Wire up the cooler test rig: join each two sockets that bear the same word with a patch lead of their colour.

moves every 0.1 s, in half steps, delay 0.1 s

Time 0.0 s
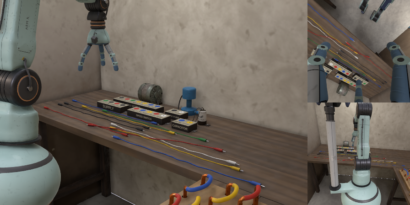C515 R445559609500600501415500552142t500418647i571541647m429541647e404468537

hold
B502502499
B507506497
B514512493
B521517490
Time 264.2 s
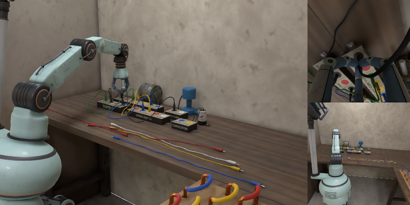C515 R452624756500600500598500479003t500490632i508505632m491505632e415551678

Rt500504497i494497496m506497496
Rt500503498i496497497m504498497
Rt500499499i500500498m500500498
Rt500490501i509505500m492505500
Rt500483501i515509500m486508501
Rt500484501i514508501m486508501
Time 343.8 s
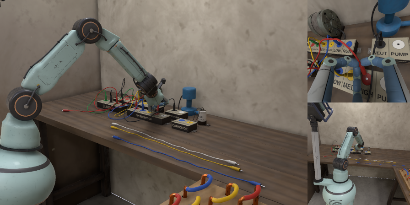C515 R505623684521563575543563435004t500492631i511507633m491500630e434524611

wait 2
R500502498
R501502496
R499502494
R499504494
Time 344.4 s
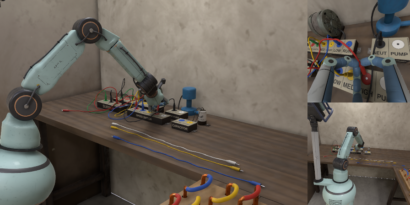C515 R505623683521563575543563435004t500492631i511507633m491500630e434524611

R497506492
R497506492m511499494
R499508494
R499510494
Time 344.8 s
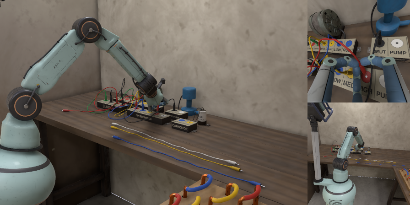C515 R505622682521563575543563435004t500492631i512506633m491499630e433523610

R497510492498502500500
R496506487498502498500
R494506483497504495500
R495504481
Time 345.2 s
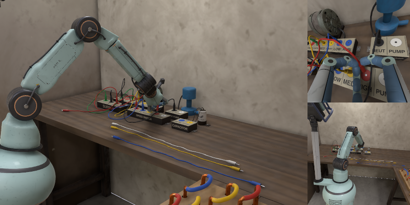C515 R504622681522563575543562435004t500491631i512505633m491498630e433522610

R492504483496504497500
R492506483498506498500
R492506485498506500500
R494506485498506500500
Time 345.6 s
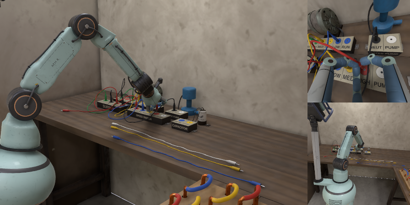C515 R503622678526563573543560432004t500491630i512504633m491498630e430520609

R497508490498504500500
R497508492
hold
R500508498500502502500
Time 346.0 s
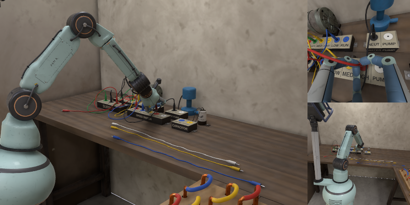C515 R502622675529564571541559431003t500492630i513504633m492498630e429518608

R500508500
hold
hold
R499508506
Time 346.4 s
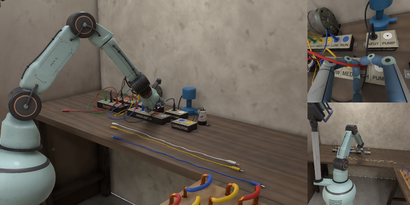C515 R502622675529564571540559430003t500492630i513504633m492498630e429518608

R501508510
R501510510
R501512506
R500514502
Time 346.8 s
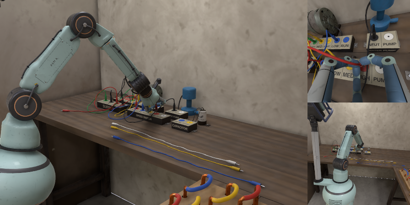C515 R502622676529564571540559430003t500492630i513504632m492498630e429518609

R500518502
hold
R502520502
hold
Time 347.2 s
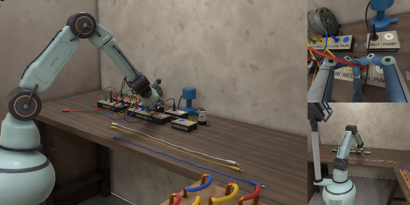C515 R502622676529564571541559430003t500492630i513503632m492498629e429519609

hold
hold
R499518504t500506497i486495492m509500495
R499516504495500503500t500501500i492498496m504503498
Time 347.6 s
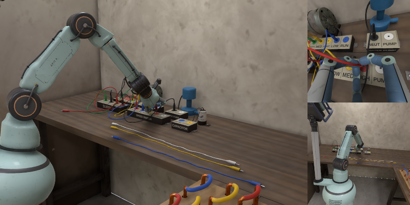C515 R502622676529564571541559430004t500492630i513502631m492498629e429519609

R499514504484502510500t500494502i499503500m497508502
R501512504473504517500t500492503i502504501m493510503
R504508503467506520500t500492503i502505502m493510504
R504498499463506519500t500496502i501506502m495508503
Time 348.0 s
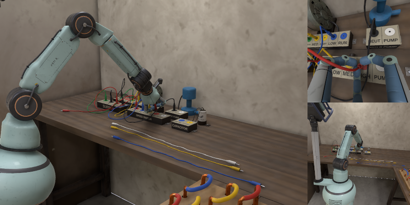C515 R502624676525575561535552422013t500485632i515504632m487504631e428518610

R505492497461508519500t500499500i500505501m498505501
R505492497457510520500i499502500m500501500
R506494497455510522500m501499500
R507494495453510522500
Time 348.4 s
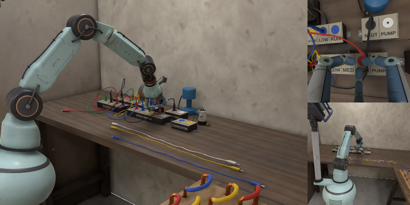C515 R503622676515592536524532408019t500483632i515509633m484509633e428520613

R507496495455510522500i500499500
R504498499459510519500
R500500498468506514500
R498500500483502508500
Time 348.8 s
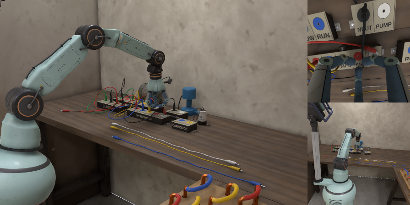C515 R503622674502600505515504401018t500483632i515508633m485508633e434531621

hold
hold
hold
hold
R499502504t500505500i496498500m505498500
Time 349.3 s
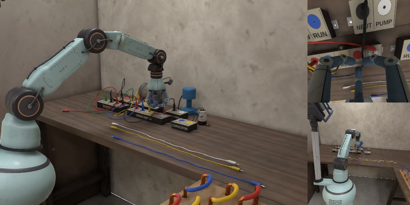C515 R503622674500600500514500401018t500483632i515508633m485508633e436535624

R499502508
Rt500504500i495498500m505497499
Rt500501499i497498498m503498498
Rt500507495i490494492m510494492
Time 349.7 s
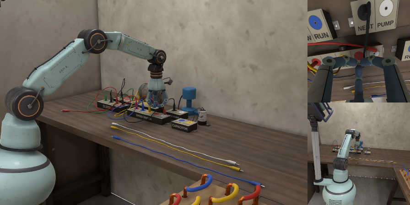C515 R503622675500600500514500401007t500488632i510506633m490506633e436535624

Rt500502499i497498498m503498498
R500506500t500505497i492496495m508496495
R500510500t500497503i502502503m498502503
R502514500t500499501i500500501m501501501
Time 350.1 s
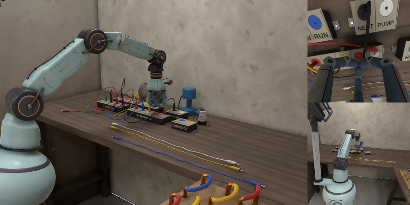C515 R503623675500600500514500401000t500491630i507504630m493503630e436535624

R502514500t500499502i502501502m498502502
R500514500
R498514500
R500514500
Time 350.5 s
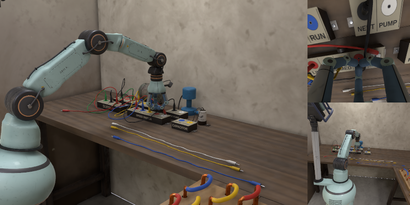C515 R503626675500600500514500401004t500490633i509505632m492504632e437536625

R500512500
hold
R500502500
hold
hold
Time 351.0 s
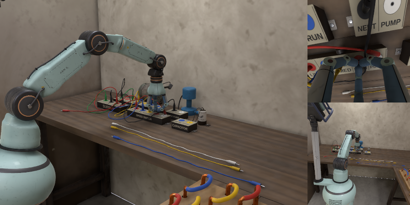C515 R503628675500600500514500401004t500490633i509505632m491505632e437537625

R500496500t500494500i505503500m495503500
R500490500t500488500i510506500m490506500
R500482500t500490500
R500474500
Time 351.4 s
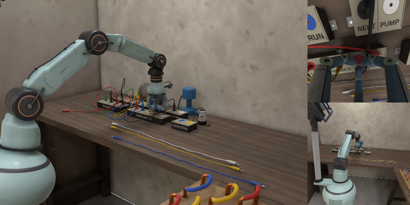C515 R503627675500600500514500401019t500481633i515508632m485508632e437537625

R498462498
R497450495
R493442493
R491440493
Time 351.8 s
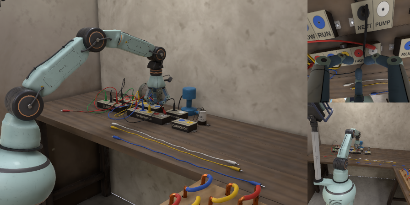C515 R503617674500600500514500401027t500478633i519511632m482510632e435534624

R491440491
R493446491
R495460493
R497478495
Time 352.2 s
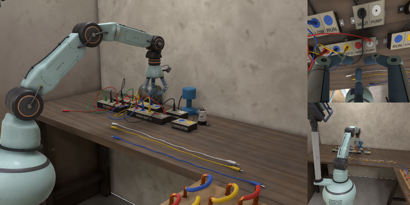C515 R501605673500600501514500401027t500478633i519511632m481510632e432528621

R498490498
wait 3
R500500500
hold
hold
R503486525500490500500t500495500i505503500m495503500
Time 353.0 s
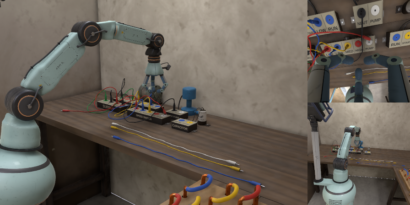C515 R500603672500600500514500401027t500478633i519511632m481510632e431527620

R505474549500474500500t500494500m494503500
R507480564500452500500m495503500
R507494566500432500500
R506514557500424502500i501501500
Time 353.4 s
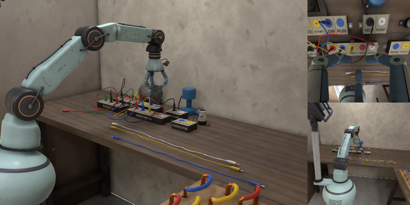C515 R501599681500600500534500406038t500473633i523513632m477513632e434534625

R505534549500420502500
R507552539500422500500
R504558533500430500500
R503554525500454500500
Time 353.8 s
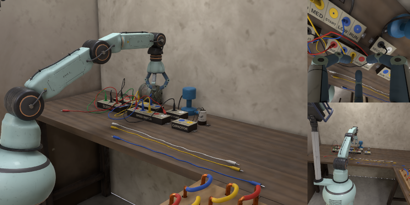C515 R502606692500600499580500441040t500472633i524514633m476514632e439549633

R504548517502478500500
R503538508
R500530502
R500526500
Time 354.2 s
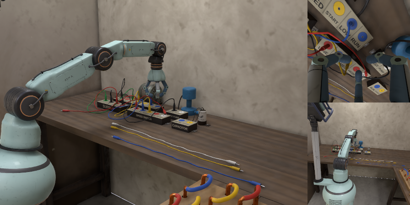C515 R503616696500600500592500460040t500472633i524514633m476514632e440555636

R500526500
R500528500
R500526500
R500526502
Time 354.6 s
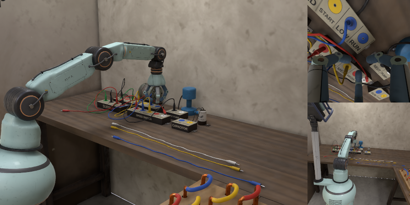C515 R503622696499600500592500460040t500472633i524514633m476514632e440555636

R500526500
R500516500
hold
hold
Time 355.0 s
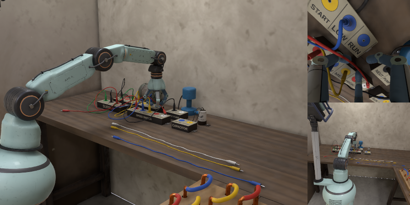C515 R503627696500600500592500460040t500472633i524514633m476514632e440556636

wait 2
Rt500506500i496497500m504498500
hold
Ri496498500m504498500
Rt500503500i496498500m504498500
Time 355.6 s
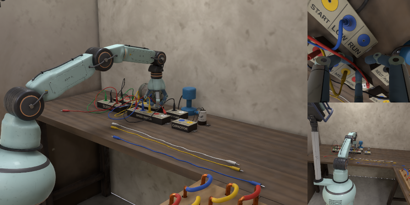C515 R503627696500600500592500460032t500477633i521512633m479512632e440556636

Ri496498500m504498500
Rt500503500i496498500m504498500
Rt500503500i496498500m504497500
Rt500504500i496498500m504497500
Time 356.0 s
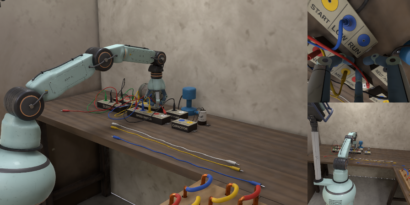C515 R503627696500600500592500460023t500480633i517510633m483510632e440556636

Rt500504500i496497500m504497500
Rt500504500i496497500m504498500
Rt500504500i496497500m504498500
Rt500505500i495498500m504498500
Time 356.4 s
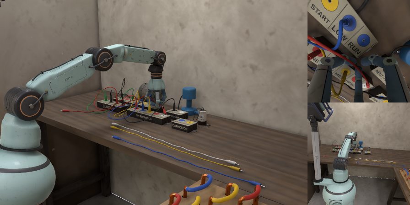C515 R503627696500600500592500460012t500485633i512507633m488507633e440556636

Rt500505500i495498500m504498500
Rt500505500i495498500m504498500
Rt500505500i495497500m504498500
Rt500505500m505497500
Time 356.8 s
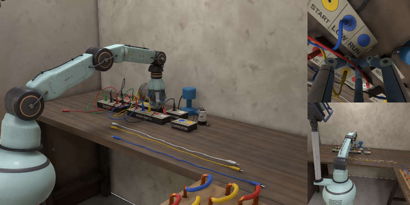C515 R503627696500600500592500460001t500491633i507504633m492505633e440556636

Rt500502498i497498498m502499498
Rt500504497i495497496m505497497
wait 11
R500498500
R500494500t500503498
R500488500
R500484500t500504497i494497496m505497496
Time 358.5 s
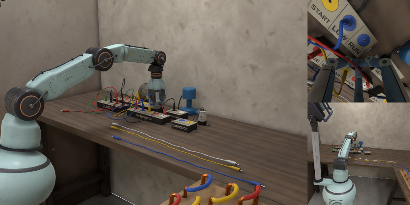C515 R503626696500600500592500460000t500493633i506504634m493504633e440556636

R500480500t500507496i491495494m508495494
R500476500t500507495i490494492m509495493
R500474500
R500480500
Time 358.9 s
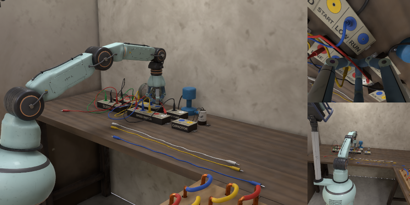C515 R503622696500600500592500460000t500493633i505504634m493504633e440555636

hold
R500498500
hold
hold
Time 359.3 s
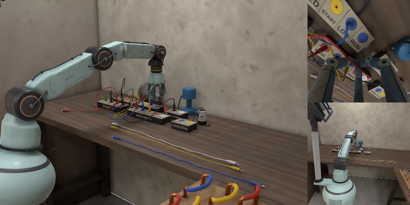C515 R503619696500600500592500460000t500493633i505504634m493504633e440555636

R492484503
R483466504
R475452503
R473444502
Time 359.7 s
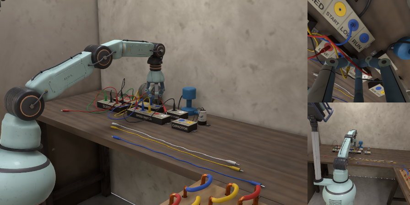C515 R501616696500600500592500460000t500493633i505504634m493504633e439552636

R472440500
R472440496
R473440490i491494493
R476442485
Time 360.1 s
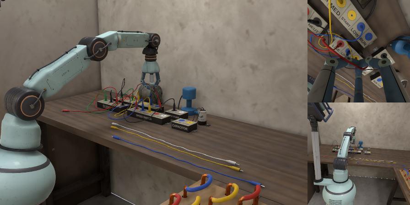C515 R495603696500600500592500460000t500493633i505504634m493504633e434543634

R477444479
R478446473
R477454462
R476464452
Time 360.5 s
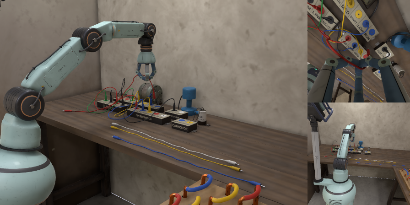C515 R490591692500600500592500460000t500493633i505503634m493504633e429533630

R473478446
R472490442
R474500440
R476508440
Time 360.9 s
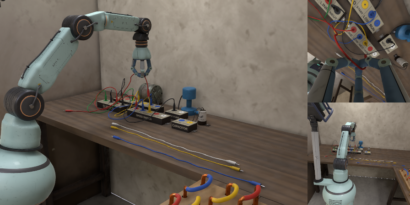C515 R484586680500600500592500460000t500493633i505503634m493504633e421520620

R474510440
R476510442
R479508449
R485506462
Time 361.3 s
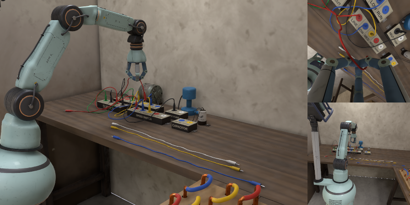C515 R479588667500600500592500460000t500493633i504503634m493504633e414510611

R491504479
R497502494
hold
hold
